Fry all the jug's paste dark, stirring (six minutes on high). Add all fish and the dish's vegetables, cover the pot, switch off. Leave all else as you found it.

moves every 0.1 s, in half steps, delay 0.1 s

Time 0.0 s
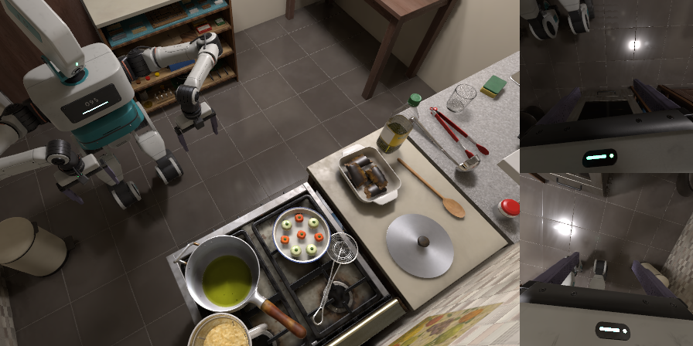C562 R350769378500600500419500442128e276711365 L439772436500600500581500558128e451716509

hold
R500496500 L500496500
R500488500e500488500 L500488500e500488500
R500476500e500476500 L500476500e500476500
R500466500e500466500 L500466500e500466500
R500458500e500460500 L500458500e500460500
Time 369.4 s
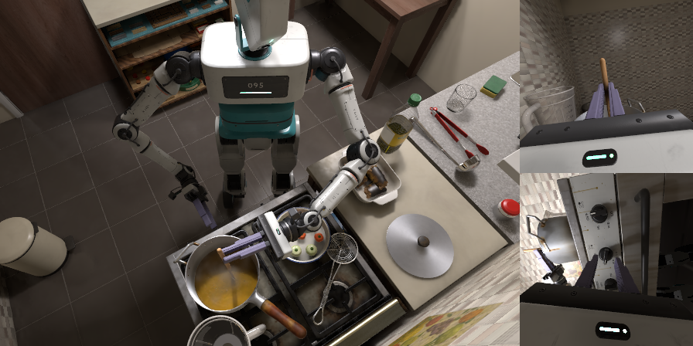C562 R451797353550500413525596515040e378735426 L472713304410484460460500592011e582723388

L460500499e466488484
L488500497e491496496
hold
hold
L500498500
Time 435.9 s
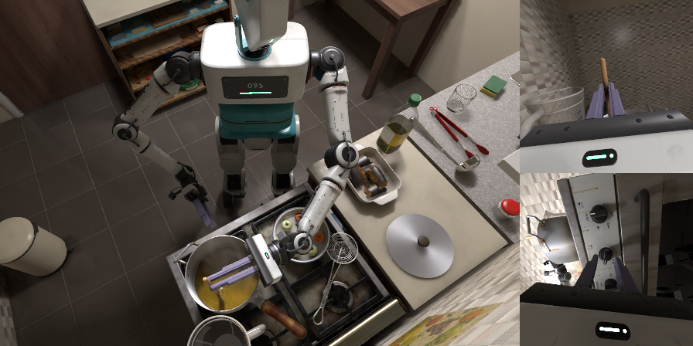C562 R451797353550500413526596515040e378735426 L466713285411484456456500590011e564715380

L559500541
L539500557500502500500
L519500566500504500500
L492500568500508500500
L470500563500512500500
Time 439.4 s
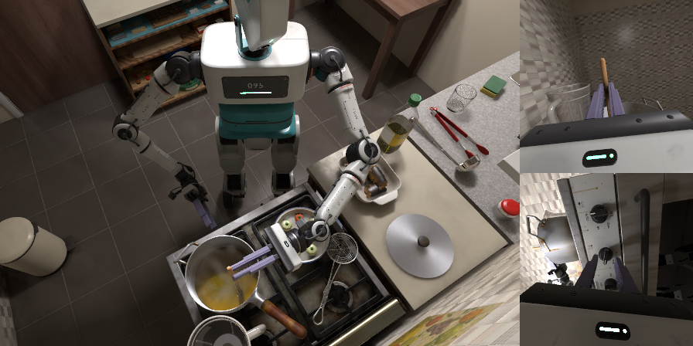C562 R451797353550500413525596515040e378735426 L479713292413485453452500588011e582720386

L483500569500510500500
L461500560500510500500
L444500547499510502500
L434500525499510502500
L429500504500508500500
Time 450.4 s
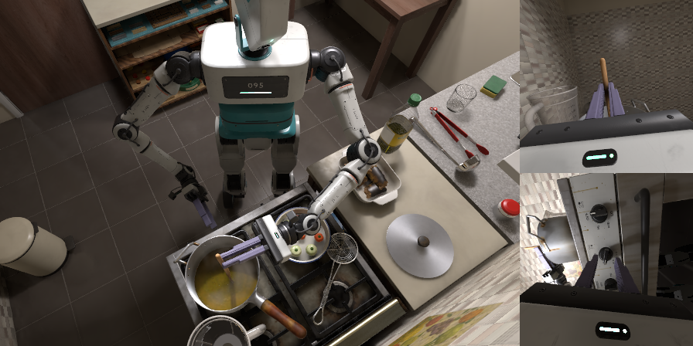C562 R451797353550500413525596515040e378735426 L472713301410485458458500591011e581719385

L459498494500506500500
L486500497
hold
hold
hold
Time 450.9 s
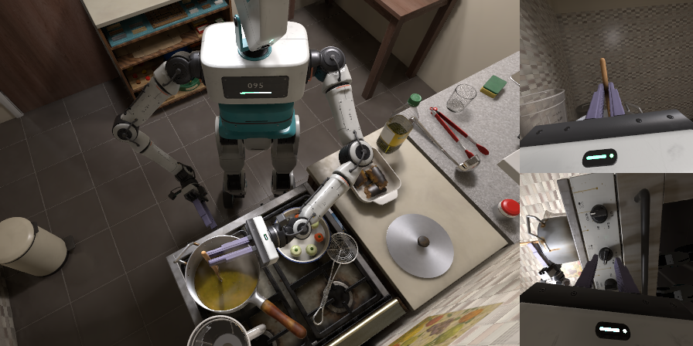C562 R451797353550500413525596515040e378735426 L464713301408484464463500593011e574717383

hold
hold
L498500469500494500500
L499500439500488500500
L520500439500486500500
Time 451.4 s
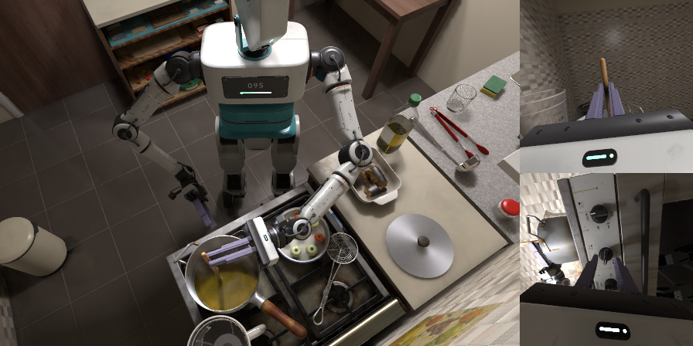C562 R451797353550500413525596515040e378735426 L464713298409484462462500592011e572717382

L548500455500486500500
L567500484500490500500
L568500513500494500500
L556500538
L539498559500504500500
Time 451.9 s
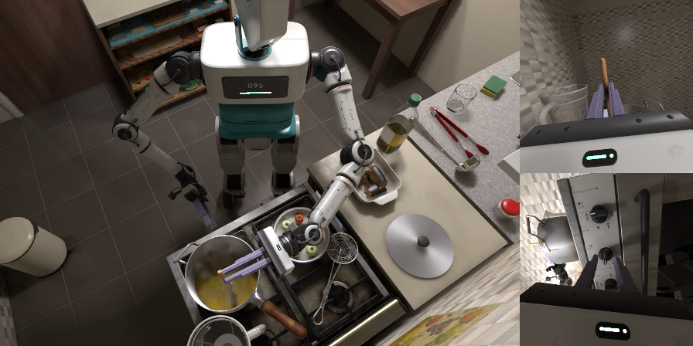C562 R451797353550500413525596515040e378735426 L476713290413485453452500588011e577718384

L513498570499508502500
L489500569499510502500e535506521
L464500561500510500500
L448500548500510500500
L434500529500510500500
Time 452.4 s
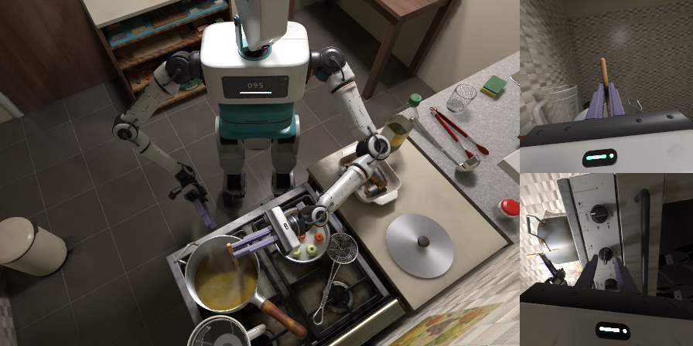C562 R451797353550500413525596515040e378735426 L477713307411484458457500591011e589720390

L428500507500510500500
L431500483
L440500463
L455500447
L472500435500496500500
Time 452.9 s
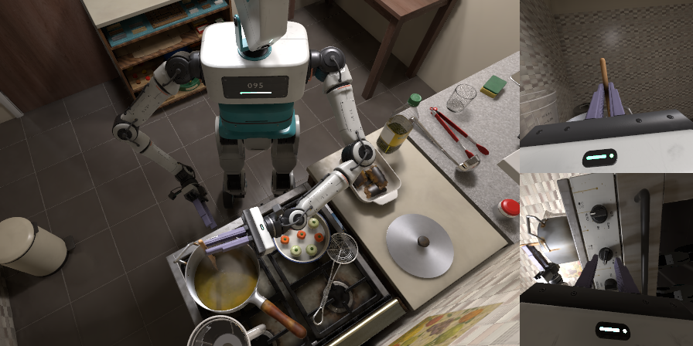C562 R451797353550500413525596515040e378735426 L459713307408484464464500593011e575720384

L496500429500494500500
L517500431500492500500
L539500440500488500500
L556500453500488500500
L569500474500490500500
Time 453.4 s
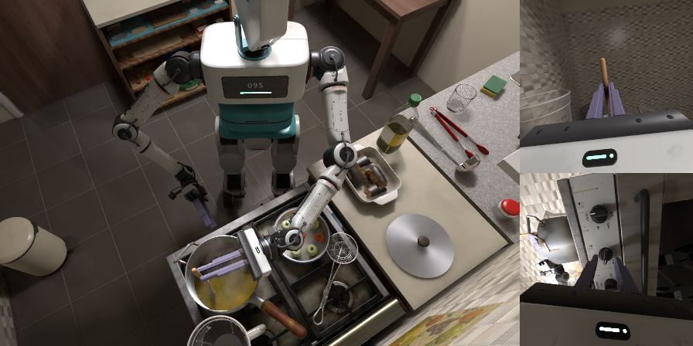C562 R451797353550500413526596515040e378735426 L460713289410484459459500591011e561716380

L572498497500492500500e569504511
L566500524500494500500e586510522
L553500545
L529500561500502500500
L505500569500508500500
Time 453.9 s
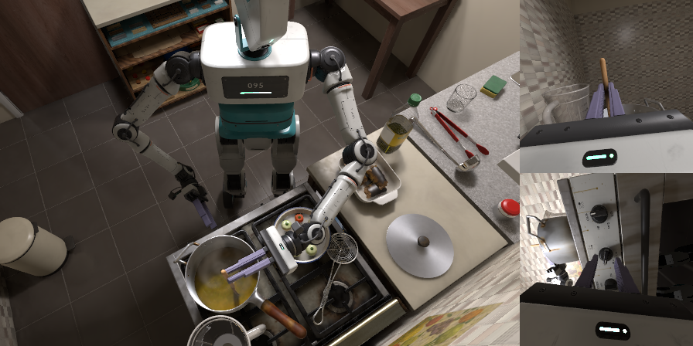C562 R451797353550500413525596515040e378735426 L477713291413484453452500588011e579718384

L475500561500512500500
L452500545500514500500
L437500518499514502500
L439498486500510500500
L463500457500500500500
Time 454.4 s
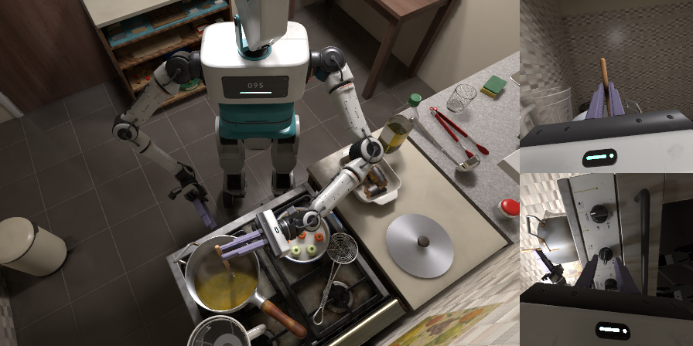C562 R451797353550500413525596515040e378735426 L470713304409484462461500592011e581720386

L495500442500490500500
L530500458500484500500
L553500487500484500500
L546500525500494500500
L519500555500508500500e551500518
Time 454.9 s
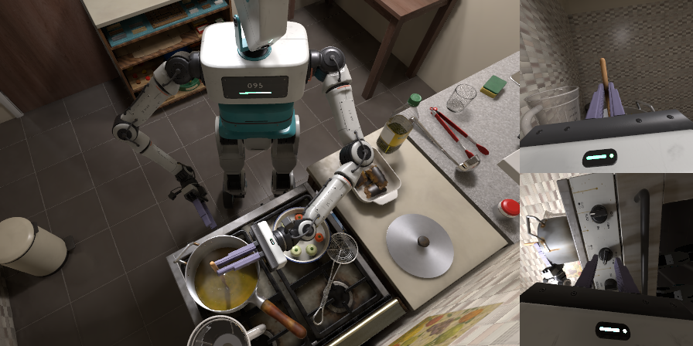C562 R451797353550500413526596515040e378735426 L471713295412484455454500589011e577719384

L478500554500514500500
L447498535500516500500
L435500502500512500500
L441502470
L464498445500496500500
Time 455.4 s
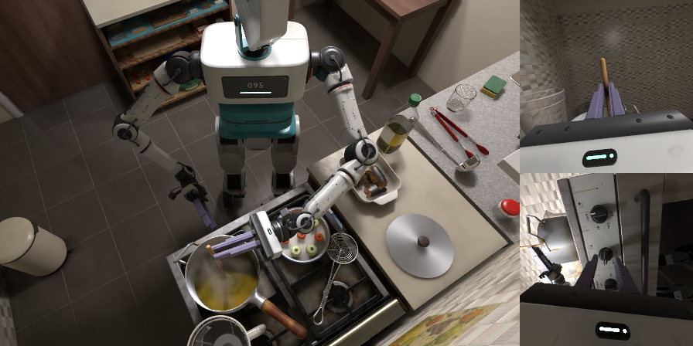C562 R451797353550500413525596515040e378735426 L466713305408484463463500593011e577719384

L489500431500490500500
L521500433500488500500
L542500444500488500500
L562498465500488500500
L570500487500490500500
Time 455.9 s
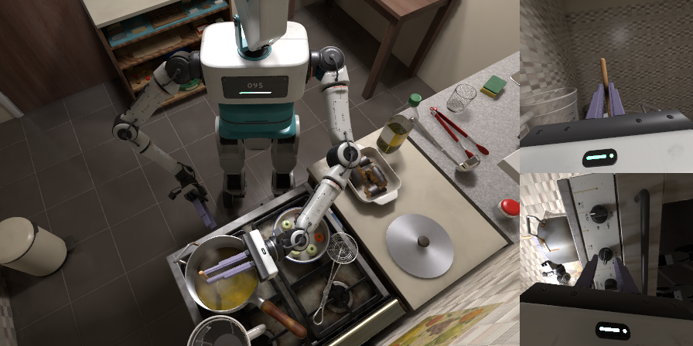C562 R451797353550500413526596515040e378735426 L464713288411484457457500590011e564715380

L570500513500494500500e575506517
L562500534
L545500553
L528500565500504500500
L505498569500508500500
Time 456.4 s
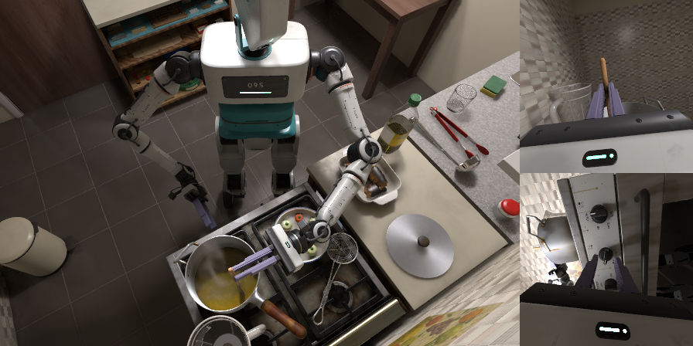C562 R451797353550500413525596515040e378735426 L481713293413485453452500588011e583718386

L485500569500510500500
L463500560499510502500
L446500547499510502500
L433500527498510499500
L428500507500508500500
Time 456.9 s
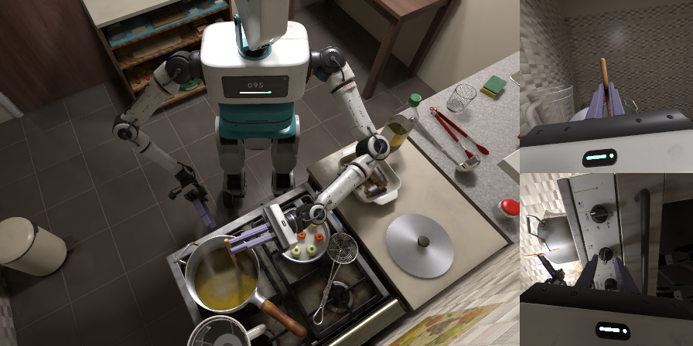C562 R451797353550500413525596515040e378735426 L475713310410484460459500591011e589722390

L431500483500506500500
L442500468e437482468
L466500478e463484481
L490500492e489494495
L503498499500500500500e500498500
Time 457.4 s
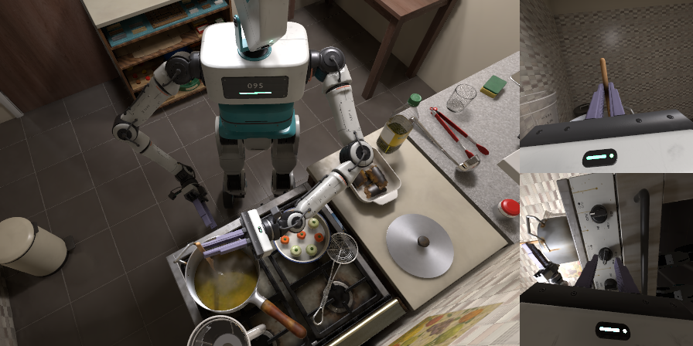C562 R451797353550500413526596515040e378735426 L459713306408484464464500593011e575719384

Le502500501
hold
hold
hold
hold
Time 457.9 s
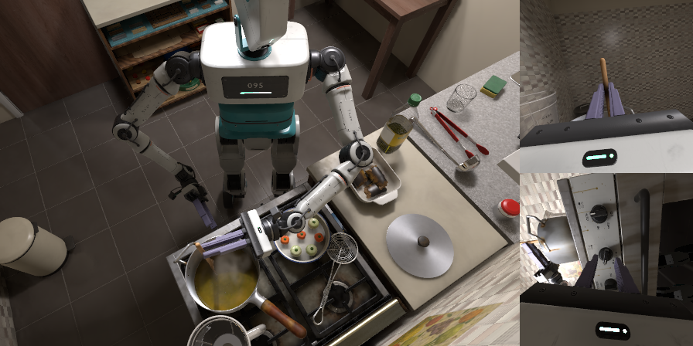C562 R451797353550500413525596515040e378735426 L459713306408484464464500593011e574719384

hold
hold
hold
hold
hold
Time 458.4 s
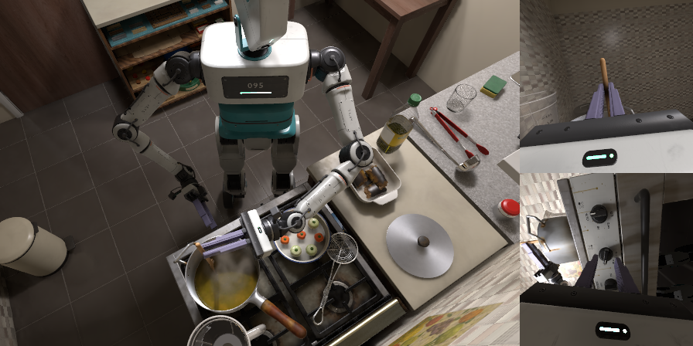C562 R451797353550500413525596515040e378735426 L460713306408484464464500593011e575719384

hold
hold
hold
hold
hold
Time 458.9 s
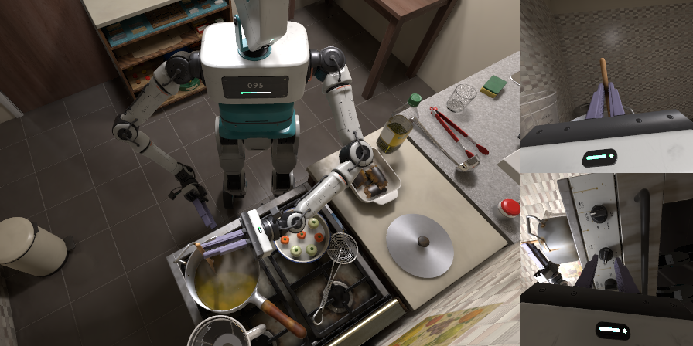C562 R451797353550500413525596515040e378735426 L460713306408484464464500593011e575719384

hold
hold
hold
hold
hold
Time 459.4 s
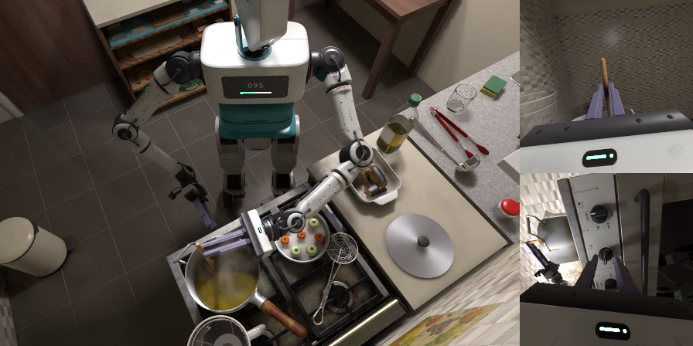C562 R451797353550500413525596515040e378735426 L460713306408484464464500593011e575719384

hold
hold
R505500493 L490500470500498500500
R509500484 L487500441500496500500
R511500479 L501502429500494500500
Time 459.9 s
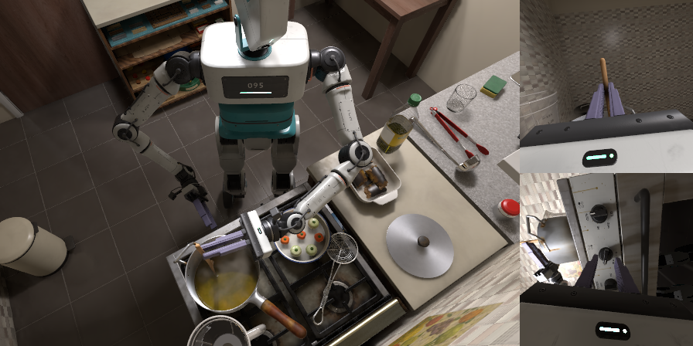C562 R451797353550500413525596515040e378735426 L459713305408484464463500593011e572719383

R510500480 L524502434501490498500
R511500483 L548500450501488498500
R510500485500500500460 L563498472500486500500
R508500486 L568500502499488502500
R506500490 L560498528
